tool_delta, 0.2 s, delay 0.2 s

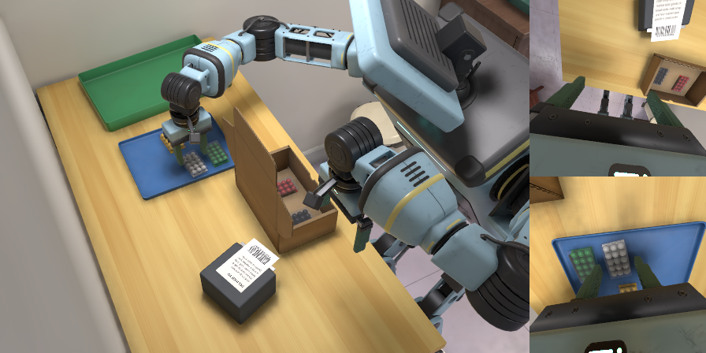R -198 1035 985, 0 100 -1, -83 0 -55, 57. L 134 848 629, 0 100 0, -46 0 89, 110. Base. Camera 1086, -1 75 66, 100 1 0

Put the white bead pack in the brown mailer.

R500500533500500499500 L500500500 B500500500
